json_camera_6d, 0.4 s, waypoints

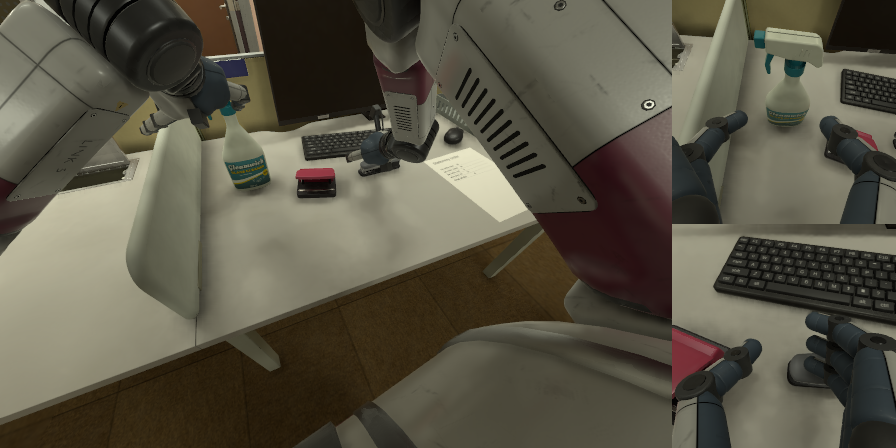R 69 -204 652, -37 -16 92, 88 -37 29, 41, tips 0 -30 145, 23 28 147, 0 29 147, -23 26 145. L -219 -203 391, -27 -20 94, 94 -26 22, 68, tips 0 43 145, 23 -103 129, 0 -42 146, -23 -103 129. Camera 430, 0 -65 -76
{"right": {"position": [0.069, -0.204, 0.652], "rotation": [-0.294, -0.914, -0.279, 0.882, -0.372, 0.289], "gripper": 0.041, "thumb": [0.000, -0.030, 0.145], "index": [0.023, 0.028, 0.147], "middle": [0.000, 0.029, 0.147], "ring": [-0.023, 0.026, 0.145]}, "left": {"position": [-0.219, -0.203, 0.391], "rotation": [-0.197, -0.945, -0.260, 0.942, -0.255, 0.216], "gripper": 0.068, "thumb": [0.000, 0.043, 0.145], "index": [0.023, -0.103, 0.129], "middle": [0.000, -0.042, 0.146], "ring": [-0.023, -0.103, 0.129]}}

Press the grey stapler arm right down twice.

{"right": {"position": [0.063, -0.209, 0.639], "rotation": [-0.277, -0.927, -0.251, 0.884, -0.348, 0.311], "gripper": 0.071, "thumb": [0.000, -0.046, 0.145], "index": [0.023, 0.044, 0.147], "middle": [0.000, 0.043, 0.147], "ring": [-0.023, 0.057, 0.147]}, "left": {"position": [-0.219, -0.205, 0.392], "rotation": [-0.196, -0.946, -0.259, 0.942, -0.254, 0.217], "gripper": 0.067, "thumb": [0.000, 0.043, 0.144], "index": [0.023, -0.103, 0.129], "middle": [0.000, -0.042, 0.146], "ring": [-0.023, -0.103, 0.129]}}
